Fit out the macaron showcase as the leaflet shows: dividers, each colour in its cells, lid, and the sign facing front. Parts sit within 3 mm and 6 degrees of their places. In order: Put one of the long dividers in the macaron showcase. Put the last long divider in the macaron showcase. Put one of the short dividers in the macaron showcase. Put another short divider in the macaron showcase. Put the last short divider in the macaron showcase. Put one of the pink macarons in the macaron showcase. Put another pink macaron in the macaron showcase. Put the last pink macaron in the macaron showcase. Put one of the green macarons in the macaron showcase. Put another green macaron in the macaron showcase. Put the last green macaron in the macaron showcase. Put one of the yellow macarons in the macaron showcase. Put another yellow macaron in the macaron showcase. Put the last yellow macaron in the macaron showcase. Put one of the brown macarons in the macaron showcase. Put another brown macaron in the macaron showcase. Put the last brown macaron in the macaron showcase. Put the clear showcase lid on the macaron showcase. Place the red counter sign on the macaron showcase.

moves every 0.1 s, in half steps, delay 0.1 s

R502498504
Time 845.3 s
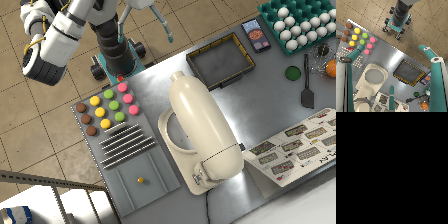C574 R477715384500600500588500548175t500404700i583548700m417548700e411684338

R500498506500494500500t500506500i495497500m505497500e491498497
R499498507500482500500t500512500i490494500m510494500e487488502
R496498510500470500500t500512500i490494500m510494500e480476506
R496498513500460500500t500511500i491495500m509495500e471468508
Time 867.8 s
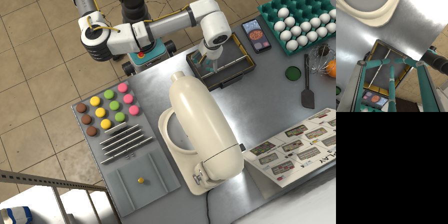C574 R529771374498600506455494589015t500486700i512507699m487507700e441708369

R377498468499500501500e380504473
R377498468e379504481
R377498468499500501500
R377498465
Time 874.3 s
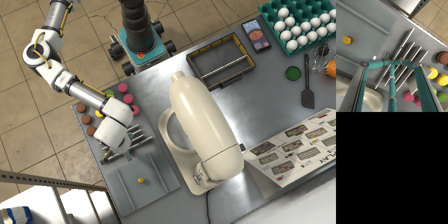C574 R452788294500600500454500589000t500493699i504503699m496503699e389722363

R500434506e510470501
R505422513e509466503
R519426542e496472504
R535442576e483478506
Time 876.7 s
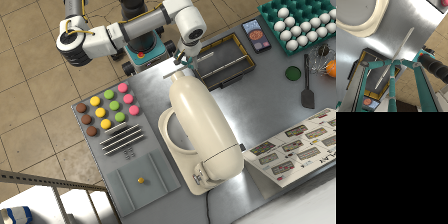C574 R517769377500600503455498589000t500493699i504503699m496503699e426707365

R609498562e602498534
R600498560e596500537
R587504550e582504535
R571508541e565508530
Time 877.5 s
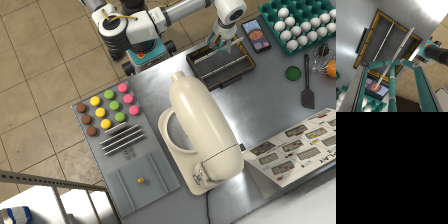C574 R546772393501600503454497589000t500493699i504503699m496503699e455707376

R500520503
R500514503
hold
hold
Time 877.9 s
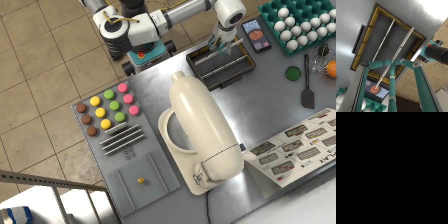C574 R547776394501600504454497589000t500493699i504503699m496503699e455709375

hold
hold
hold
hold
R500500503
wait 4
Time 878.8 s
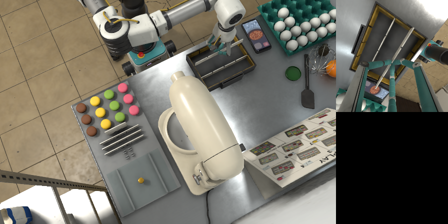C574 R547777394501600504454497589000t500493699i504503699m496503699e455709375

R500500500499502499500
R500504500
R499508501500502497500
R499508501
R497506500499500499500
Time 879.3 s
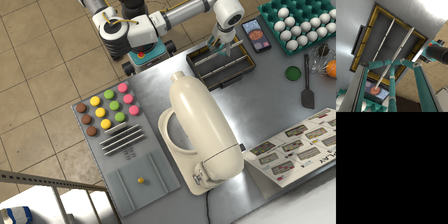C574 R546778393502600504455498589000t500493699i504503699m496503699e455710374

R494504500
R496506502499500501500
R499506501499500504500
R503508503497500506500
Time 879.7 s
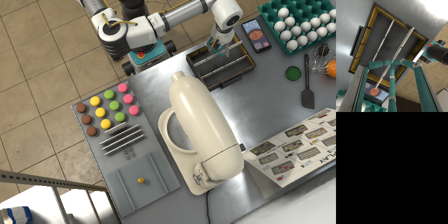C574 R546779393502600503455498589000t500493699i504503699m496503699e453711374

R503508503
R500506506
R499504507
R499502510
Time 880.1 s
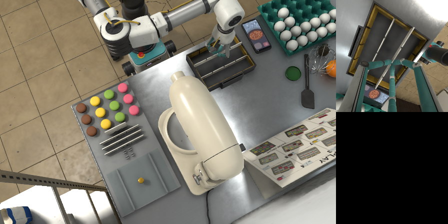C574 R546781393500600502455498589000t500493699i504503699m496503699e455711375

R499500510
R499500510
R497500509
hold
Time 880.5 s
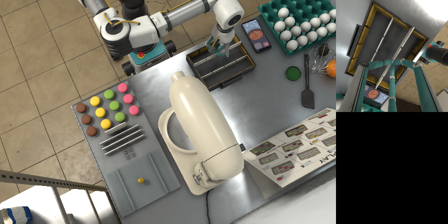C574 R546781394500600502455498589000t500493699i504503699m496503699e455711375

R500500506
R501504501
R503506500
R503508500
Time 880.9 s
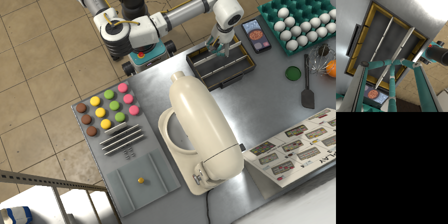C574 R546781394500600502455498589000t500493699i504503699m496503699e455711374

R503510500
R503510500
R501510501
R501510501
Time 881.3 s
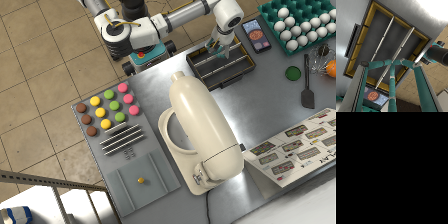C574 R546783394500600502455498589000t500493699i504503699m496503699e455713374

R500512503
R500512503
R500510503
R501508501
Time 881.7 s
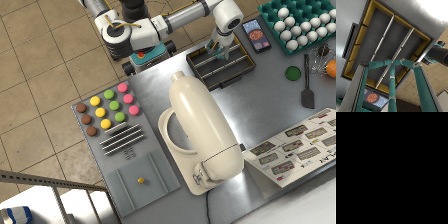C574 R546786394500600502455498589000t500493699i504503699m496503699e455714374

R501508501
hold
R500502503
Rt500519492
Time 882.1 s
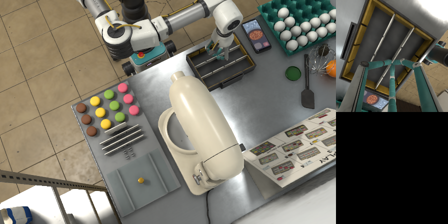C574 R546787394500600502455498589000t500493699i504503699m496503699e456715374

hold
hold
Rt500510497i489493495m512492495
Rt500499500i500499500m500499500
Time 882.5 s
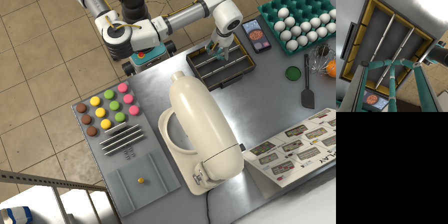C574 R546787394500600502455498589000t500493699i504503699m496503699e455715374

Ri501500500m499500500
Rt500499500i501501500m499501500
Rt500499500i502501500m499501500
Rt500498500m498501500
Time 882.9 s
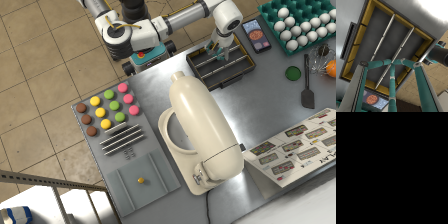C574 R546787394500600502455498589003t500491699i506505699m494505700e455715374

Rt500494500i506502500m493503500
Rm494502500
Rt500498500
hold
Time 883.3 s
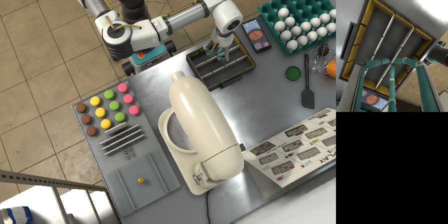C574 R546787394500600502455498589015t500485699i512507699m488507700e455715374

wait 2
R500490503
R500478503
R500462503e503476506
R497448500
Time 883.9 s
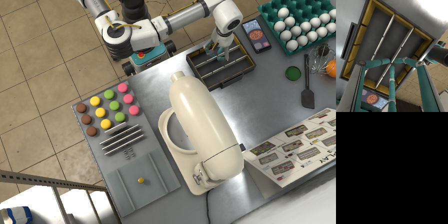C574 R546786394500600502455498589015t500486699i512507699m488507700e455714374

R483434492
R461430480
R431442463
R406460451e408480464
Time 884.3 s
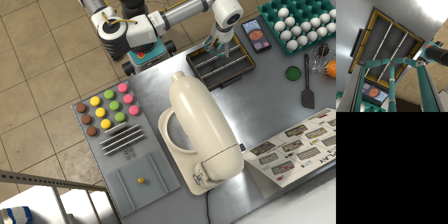C574 R543776392500600502455498589015t500486699i512507699m488507700e452709374

R389478441499500501500
R384490436
R383496438
R384498439e384510475
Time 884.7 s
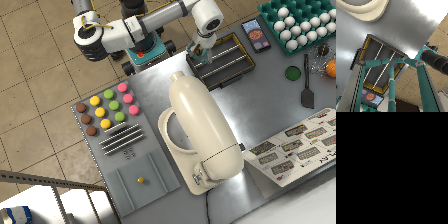C574 R525771382501600501455499589015t500486699i512507699m488507700e434706367

R384498439e383506482
R384498439
R384500436
R386496435499500501500
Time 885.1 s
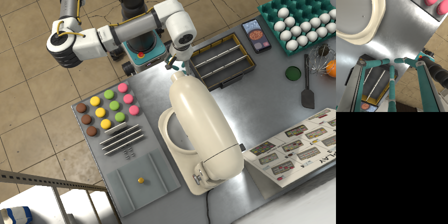C574 R504771370501600502455499589015t500486699i512507699m488507700e413708363

R390496431e391516506
R397496423e403510511
R409498410
R418500400
